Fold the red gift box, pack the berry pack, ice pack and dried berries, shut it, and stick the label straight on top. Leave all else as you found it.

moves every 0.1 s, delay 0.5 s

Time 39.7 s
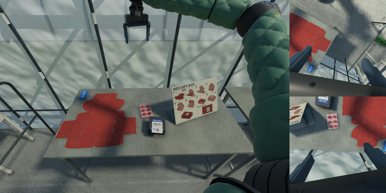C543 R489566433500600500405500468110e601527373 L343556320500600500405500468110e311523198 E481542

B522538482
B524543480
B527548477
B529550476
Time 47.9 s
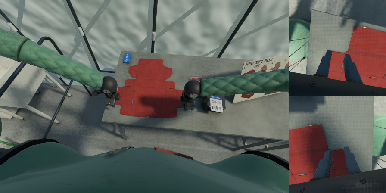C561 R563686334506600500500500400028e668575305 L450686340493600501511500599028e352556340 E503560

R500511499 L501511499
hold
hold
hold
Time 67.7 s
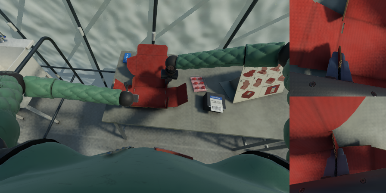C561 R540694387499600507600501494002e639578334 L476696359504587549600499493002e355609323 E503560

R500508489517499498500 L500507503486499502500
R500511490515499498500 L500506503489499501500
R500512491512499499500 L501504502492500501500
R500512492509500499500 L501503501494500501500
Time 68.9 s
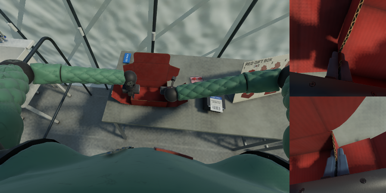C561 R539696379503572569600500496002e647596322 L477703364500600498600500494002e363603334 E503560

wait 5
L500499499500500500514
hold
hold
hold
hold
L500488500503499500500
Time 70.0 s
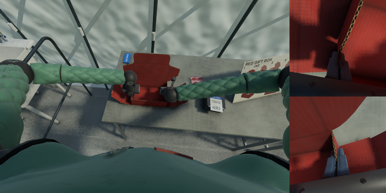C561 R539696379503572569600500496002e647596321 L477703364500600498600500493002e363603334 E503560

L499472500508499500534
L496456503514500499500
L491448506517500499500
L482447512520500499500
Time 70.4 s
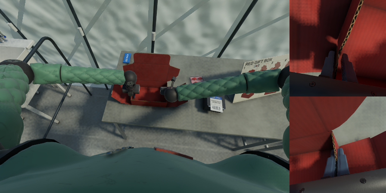C561 R539696379503573569600500496002e647596321 L477703364500600498600500493016e363603334 E503560

L473454518521500499526
L461464522519500499500
L452475520513500499500
L446486516508500500500
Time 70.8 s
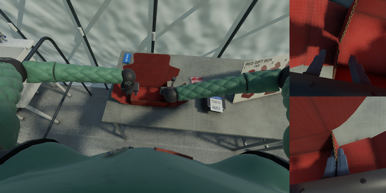C561 R539696378503573569600500496002e647596321 L475690365501599512600500494050e359599333 E503560

L444493512
L442500509e468477467
L442504509
L455517507
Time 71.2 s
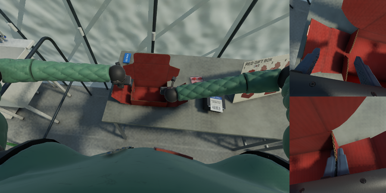C561 R539696379503573569600500496002e647596322 L463673372502592538600500494076e346590325 E503560

L472536504
L487545501
L496542500
L501529499
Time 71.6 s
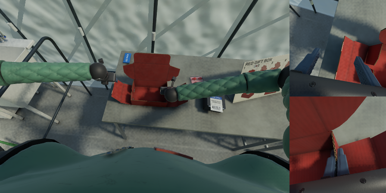C561 R540696379503573568600500496002e647596322 L439671378502590543600500494076e330580310 E503560

L502513499
hold
hold
hold
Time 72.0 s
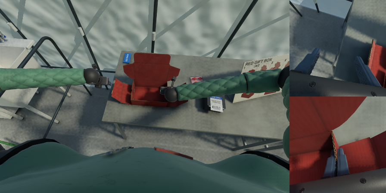C561 R540696379503573568600500496002e648596322 L428686380502591542600500494076e326580303 E503560

hold
L518490498
L536481497
L547475497e521505529
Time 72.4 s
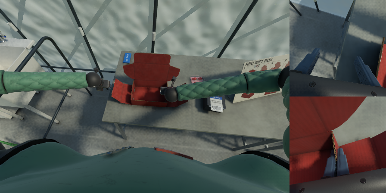C561 R540696379503573568600500496002e647596322 L428692380502590543600500494076e327584304 E503560

L550474497
L552474497
L551478496
L553480496
L553486496
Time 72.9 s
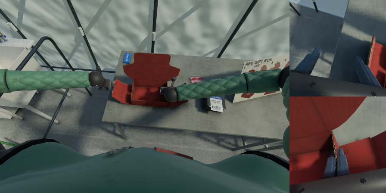C561 R540696379503573568600500496002e648596322 L435688379502590543600500494076e330585307 E503560

L548504497
L541523497
L529534497e531524515
L520535498500500500478
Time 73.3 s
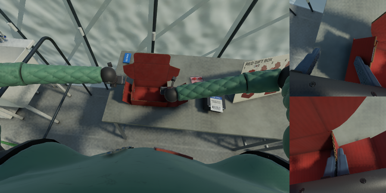C561 R540696379503573568600500496002e647596322 L455678378502590543600500494076e340588319 E503560

L511524498
L507513498500500500469
L503512499500500504500
L498519499500500508490
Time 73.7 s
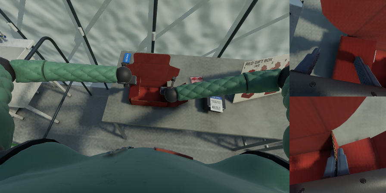C561 R539696379503573568600500496002e647596322 L475680377502591542600501494076e354596330 E503560

L493523500500501509500
L491523500500501507497
L491516500500500505500
L494507500500499502467
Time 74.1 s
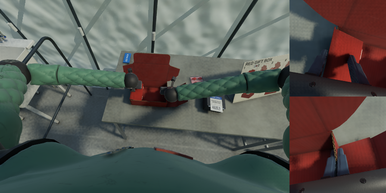C561 R539696379502573568600500496002e647596321 L481690376502590543600500495045e361603333 E503560

hold
L495503500
L498503500500499501500
L499502500500499498500
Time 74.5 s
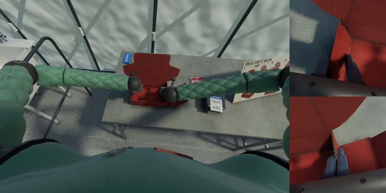C561 R539696379503573568600500496002e647596322 L479698376493590543599511494033e366606335 E503560

L498501500500499495500
L497500500500498495500
L497500500500499498500
L497500500500499501500
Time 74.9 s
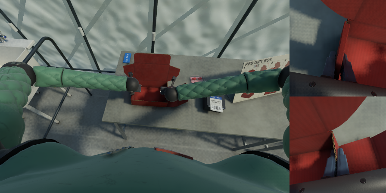C560 R540696379503573568600500495002e647596322 L478699377496590543599508493012e364606334 E503560

hold
L498500500500499501500
hold
hold
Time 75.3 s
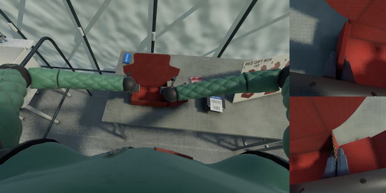C561 R539696379503573568600500496002e646596322 L478699376504591542600499494009e360606330 E503560

L497507500500499500509
L497513500500499501500
L497520500500499502500
L496519500500499504509
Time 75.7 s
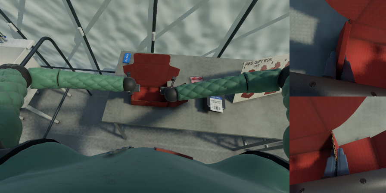C561 R539696379503573568600500496002e647596322 L478699376503591542600500493009e360606330 E503560

L496515500
hold
hold
L496511503505499502500
R500499500500500500500
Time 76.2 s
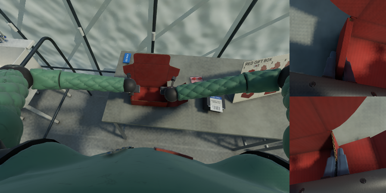C560 R539696379503573568600500496002e647596322 L478702377502591542600501493010e361607331 E503560

hold
hold
hold
hold
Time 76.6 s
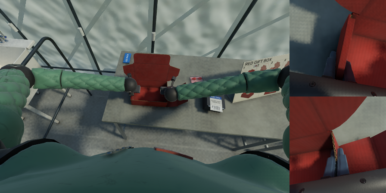C560 R539696380503573568600500496002e646596323 L478703376501592538600502493010e362607332 E503560

R499499499500500500514 L497504503505499500500
R500497498 L498499503505499498500
R500487490499500500500 L498498503
R502472482498500500540
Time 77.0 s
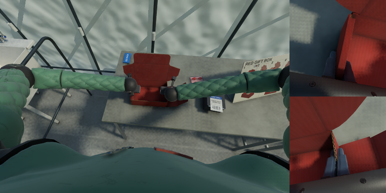C561 R539696379502574568600500496002e647595322 L478703376501592538600502493010e362607331 E503560

R510458478492500500500
R522451479486501500539e527455492
R537454484481501501500 L499500500503500500500
R549465490479501501500
R558480496486501501500
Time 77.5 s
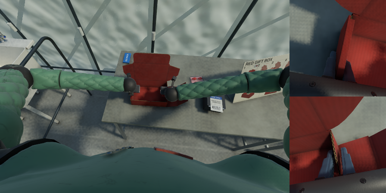C561 R540694377502574567600500496016e648594320 L477702375502592540600500494010e361607329 E503560

R564490500
R566499501
R563505502e526486460
R548522502
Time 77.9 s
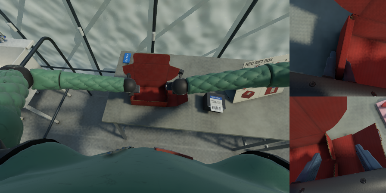C561 R548676369502585553600500495076e659579315 L477703376502591541600500494010e361607329 E503560

R531540501
R514548500
R503542500
R499526499
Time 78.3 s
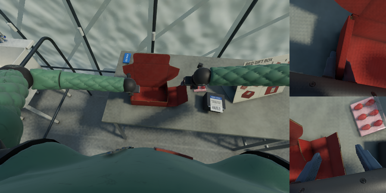C561 R574671369502590543600501495076e675566296 L477703376502591540600500494010e361607329 E503560

hold
hold
hold
hold
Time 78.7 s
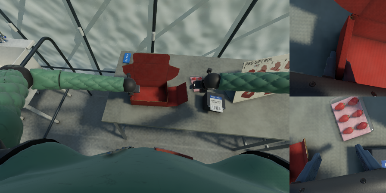C561 R588685370502591542600501495076e678569290 L477702376502591540600500494010e360607330 E503560

hold
R498499500
R496499500
hold
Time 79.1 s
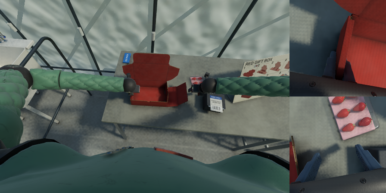C561 R589692369502590543600500494076e677572291 L477702376502591540600500494010e360607329 E503560

hold
hold
R483489500
R466479501e485498526
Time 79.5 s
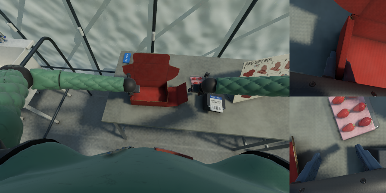C561 R588692370502590543600500494076e677572291 L477702376502591540600500494010e360607330 E503560

R454474503
R451474502
R450476502
R449477501
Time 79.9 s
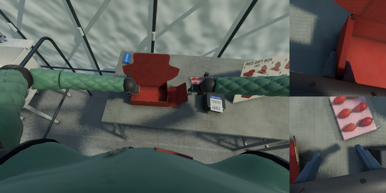C561 R588692370502590543600500494076e677572292 L477702376502591540600500494010e360607329 E503560

R447480501
R448485501e465506540
R452504501
R457523501
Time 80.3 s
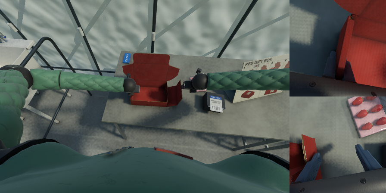C561 R571683371502590543600500494076e671572302 L477703376502591540600500494010e360607329 E503560

R469535500
R480535500500500500478
R489524499
R493513499500500499469
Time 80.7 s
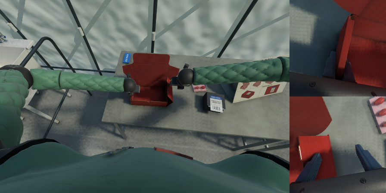C561 R550675372502590543600500494076e659574316 L477702376502591540600500494010e361607329 E503560

R498512499500500496500
R502519499499499493490
R507522499499499492500
R510523498499500492497 L500501500
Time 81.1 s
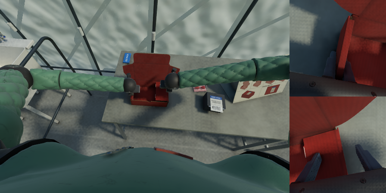C561 R537687372502590543600500494076e648584325 L478702375503591540600500494010e361607329 E503560

R509517498
R506507499500500498467
hold
R505501499
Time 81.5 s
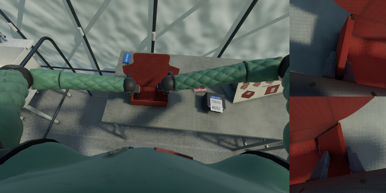C561 R535693373507590542600495494036e642588328 L477702376502591541600500494010e361607329 E503560

R501501499500500500500
R500500500500501503500
R502499500500501504500
R503499500500500505500
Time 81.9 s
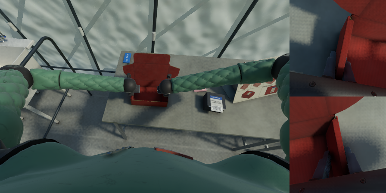C561 R538699372511590542599490495027e641590329 L478702376502591541600500494010e361607329 E503560

R502499499500500502500
R501499499500500499500
hold
hold
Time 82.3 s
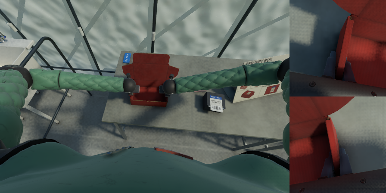C561 R538699372504590542600498495009e645590325 L477702376502591541600500494010e361607329 E503560

R501499499
Re497497504
hold
hold
